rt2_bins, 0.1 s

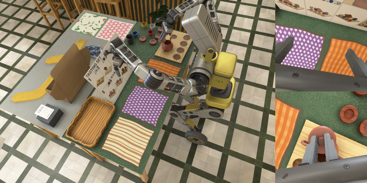R 408 -182 135, 32 21 -92, 55 -84 0, 15. L 520 237 220, 0 0 -100, 0 -100 0, 110. Base. Camera 34 868 1186, 29 -44 -85, -91 -40 -10

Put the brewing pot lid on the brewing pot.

0 123 127 126 128 128 128 232 128 128 128 128 128 128 0 128 128 128
